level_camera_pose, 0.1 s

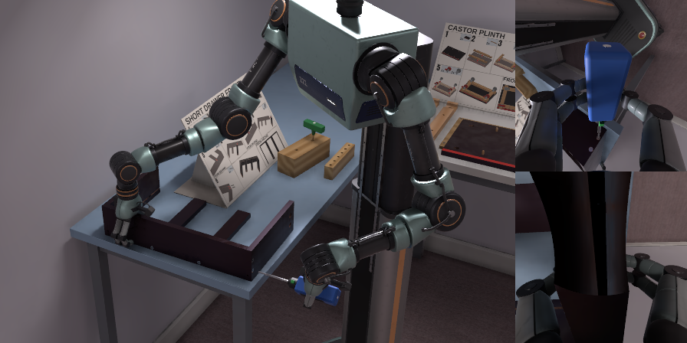R -348 1262 1762, 1 100 0, -45 0 -90, 36, tips 0 -27 129, 12 26 131, -12 26 131. L 147 1234 1510, 3 80 60, -37 56 -74, 35, tips 0 28 145, 12 -24 145, -12 -24 145. Base. Camera 1270, 0 51 86, 100 0 0
R413815690501600500455500410036t500500500i500500500m500500500 L537808628503580560463556426035t500500500i500500500m500500500 B500500500

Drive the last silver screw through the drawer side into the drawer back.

R414818691501600501455501410036i500501500m500501500 L539808626501584555461550423021t500459479i500532486m500532485
